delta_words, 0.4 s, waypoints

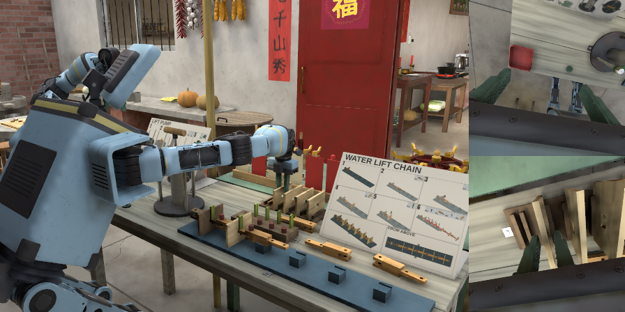R 179 582 1498, 0 100 0, 76 0 -65, 22. L -506 281 1694, 0 100 0, 76 0 -65, 110. Base. Camera 648, -1 29 96, 100 2 0

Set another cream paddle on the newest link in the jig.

R right 0 close 22 L right 0 B500500500
